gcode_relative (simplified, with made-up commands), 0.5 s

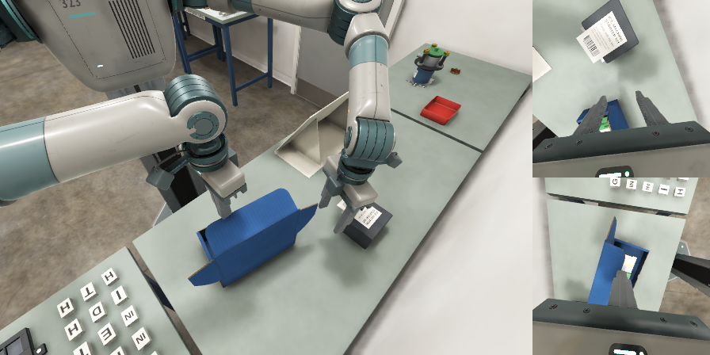R 581 28 275, 1 0 -100, -99 -16 -1, 0. L 686 271 171, -1 -7 -100, 98 -22 1, 68. Base. Camera 856 -40 723, -53 34 -78, 55 84 -1

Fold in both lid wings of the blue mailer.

T1 G91 G1 X61.6 Y-122.8 Z-36.2 A2.6 B-0.1 C0.0 S66.1
T2 G91 G1 X0.2 Y-0.8 Z0.0
